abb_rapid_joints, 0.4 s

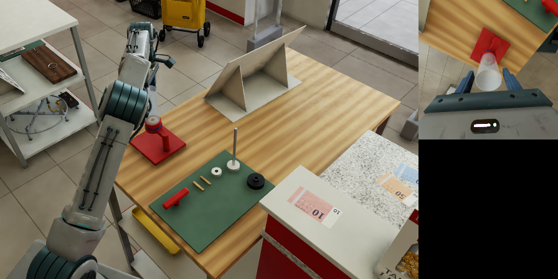R joints 6 50 37 57 -27 81 -74, 697 124 239, 0 0 -100, -99 -15 0, 65. Torso joints 563. Camera -179 -423 1044, 66 25 -71, 36 -93 0
MoveAbsJ [5.8,49.8,36.8,56.9,-27.4,80.5,-73.9], vmax, fine, tool0;
g_MoveTo 65.1;
Set_torso [563.5];

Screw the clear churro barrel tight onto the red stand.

MoveAbsJ [9.9,52.8,47.6,56.9,-36.2,82.9,-125.9], vmax, fine, tool0;
